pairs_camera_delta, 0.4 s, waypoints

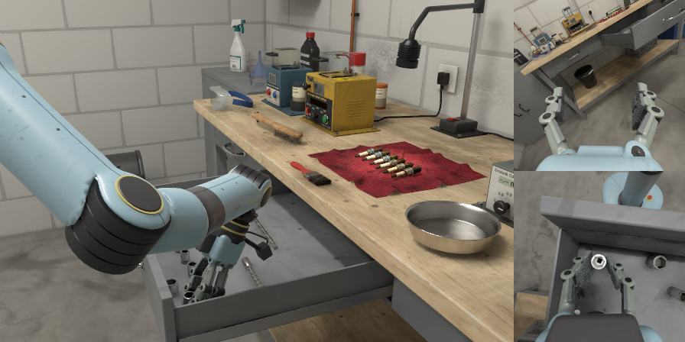R -113 237 848, -42 91 5, -52 -29 81, 22. L -727 -56 1418, 99 15 4, -8 72 -69, 104. Camera 557, -1 -94 -35

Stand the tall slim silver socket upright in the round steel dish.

R: position x=+75 y=-80 z=+4 rotation rx=-7.7 ry=+23.5 rz=-2.1 grip=-22 | L: position x=+0 y=+0 z=+0
